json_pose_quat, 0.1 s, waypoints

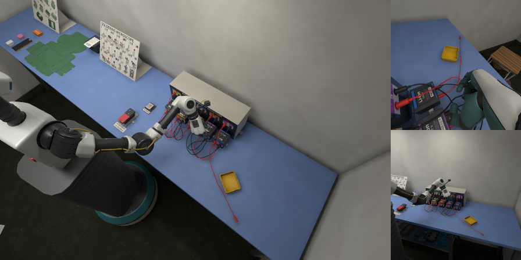R 473 -576 158, 37 -26 -89, -82 -54 -18, 14, tips 17 26 106, 17 68 108, 6 44 74, -10 40 66, -21 39 60. Base. Camera -51 -811 1207, 42 25 -87, 47 -88 -3
{"arm": {"position": [0.473, -0.576, 0.158], "rotation": [0.025, 0.847, -0.478, 0.231], "gripper": 0.014, "thumb": [0.017, 0.026, 0.106], "index": [0.017, 0.068, 0.108], "middle": [0.006, 0.044, 0.074], "ring": [-0.010, 0.040, 0.066], "little": [-0.021, 0.039, 0.060]}, "base": [0.000, 0.000, 0.000]}

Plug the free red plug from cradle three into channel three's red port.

{"arm": {"position": [0.459, -0.587, 0.157], "rotation": [0.038, 0.822, -0.518, 0.232], "gripper": 0.015, "thumb": [0.016, 0.026, 0.106], "middle": [0.006, 0.043, 0.073], "ring": [-0.010, 0.040, 0.065]}, "base": [0.000, 0.000, 0.001]}
